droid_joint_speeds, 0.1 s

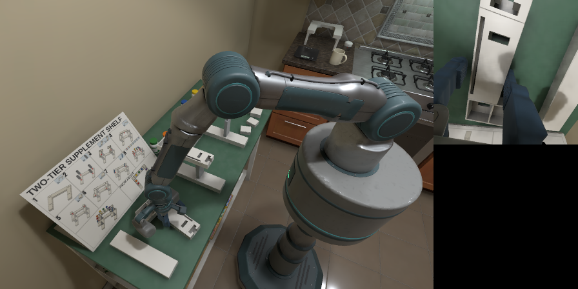R joints -35 71 84 0 24 43, 515 342 17, 0 0 -100, 13 99 0, 68. Torso joints 434. Base. Camera 205 615 844, 29 -63 -72, -89 -45 4

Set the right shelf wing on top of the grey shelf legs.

[0.00, 0.00, 0.01, 0.00, 0.01, 0.00, 0.68, 0.000, 0.000, 0.000, 0.00]
